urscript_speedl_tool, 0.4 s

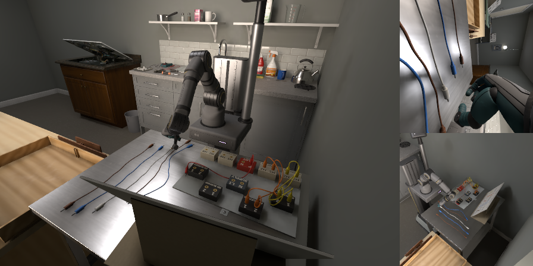R -113 476 797, 30 78 56, -88 0 47, 11, tips 14 23 90, 14 56 92, 5 37 62. Base. Camera 621, 1 49 87, 100 -1 0

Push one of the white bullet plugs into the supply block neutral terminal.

speedl(in_tool([0.027, -0.002, 0.018, 0.00, 0.00, 0.00]), a=5)
rq_move(218)
set_thumb([0.000, 0.000, 0.000])
set_index([0.000, 0.000, 0.000])
set_middle([0.000, 0.000, 0.000])
set_base([0.000, 0.000, 0.000])
